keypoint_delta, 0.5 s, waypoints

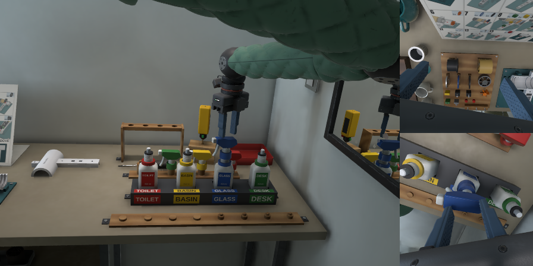R 109 352 966, 0 100 0, 75 0 66, 40. L -959 275 1049, 0 100 0, 100 0 -8, 110. Base. Camera 1383, 2 35 94, 100 -7 0

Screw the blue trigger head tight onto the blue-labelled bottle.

R500509500553501481446501520 L500500500500501500500501500 B500500500
